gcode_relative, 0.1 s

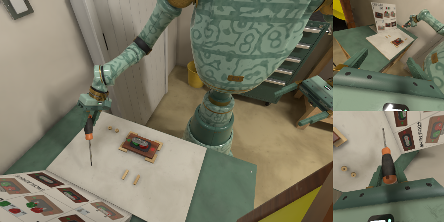R 362 -561 166, 51 -36 -78, 65 -43 62, 33. L 302 143 306, 34 -86 -39, -92 -38 5, 110. Base. Camera 725 -185 709, -65 -11 -75, -15 99 -1

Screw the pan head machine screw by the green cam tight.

T1 G91 G1 X9.9 Y7.6 Z12.2 A-5.1 B5.9 C6.6 S27.5
